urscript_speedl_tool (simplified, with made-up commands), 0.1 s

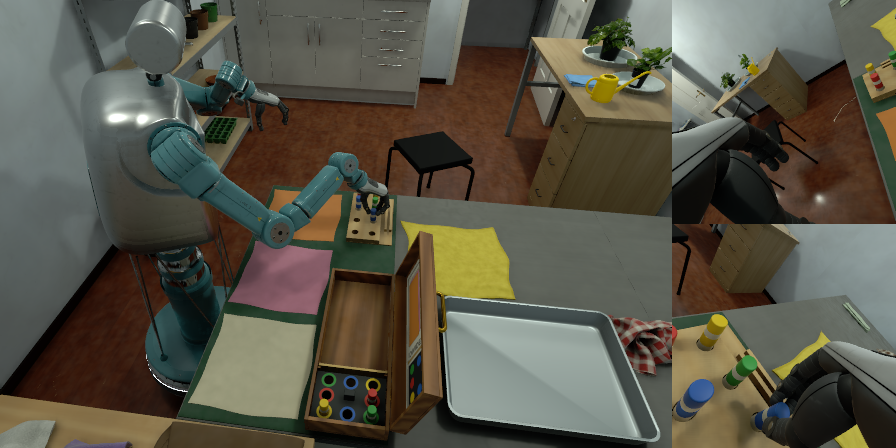R 125 861 1056, 0 100 0, 99 0 13, 12, tips 15 32 124, 21 59 125, 4 59 125. L -218 700 1335, 8 100 4, -91 9 -41, 70, tips 15 -4 125, 21 -89 126, 4 -89 125. Base. Camera 927, 0 66 75, 100 0 0

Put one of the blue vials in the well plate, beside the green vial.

right: speedl(in_tool([0.000, -0.001, -0.130, 0.00, 0.00, 0.00]), a=5)
right: rq_move(255)
right: set_thumb([0.000, 0.000, 0.000])
right: set_index([0.000, 0.000, 0.000])
right: set_middle([0.000, 0.000, 0.000])
left: speedl(in_tool([0.000, 0.000, 0.000, 0.00, 0.00, 0.00]), a=5)
left: rq_move(69)
left: set_thumb([0.000, 0.000, 0.000])
left: set_index([0.000, 0.000, 0.000])
left: set_middle([0.000, 0.000, 0.000])
set_base([0.000, 0.000, 0.00])
